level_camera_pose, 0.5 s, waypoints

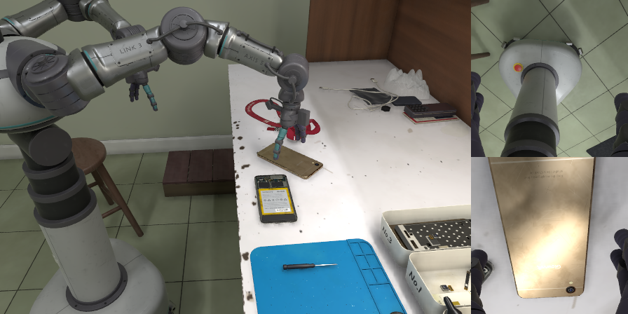R 108 421 665, 1 100 1, 67 -1 74, 83, tips 0 -48 96, 8 47 97, -8 46 97. L -264 406 885, 0 100 0, 73 0 -68, 83, tips 0 50 96, 8 -49 97, -8 -49 97. Camera 1208, -2 56 83, 100 3 0
R527605416501600501567499574083t500500500i500500500m500500500 L434601471500600500573500432083t500500500i500500500m500500500

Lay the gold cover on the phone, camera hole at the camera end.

R527613415500600500570500572083t500501500
